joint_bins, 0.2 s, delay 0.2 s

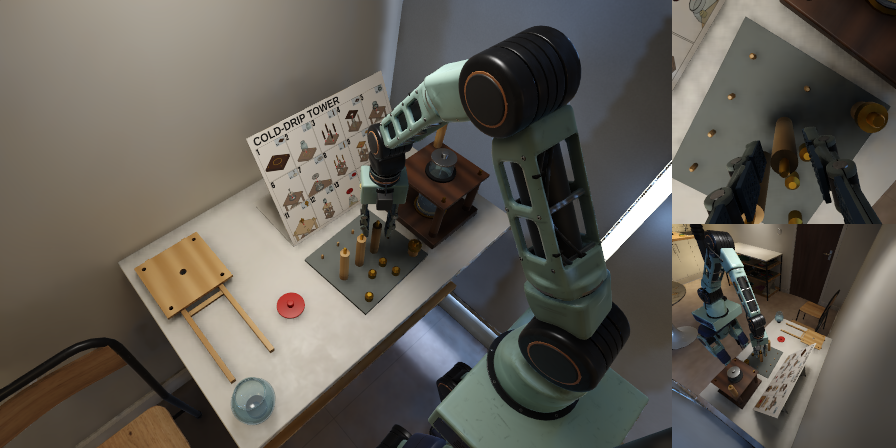R joints -1 30 -14 115 12 35 20, 460 -81 103, 0 -1 -100, -66 -75 0, 40. Torso joints 400. Base. Camera 79 401 914, 45 -41 -80, -67 -75 1

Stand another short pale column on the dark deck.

128 128 128 128 128 128 128 73 128 128 128 128
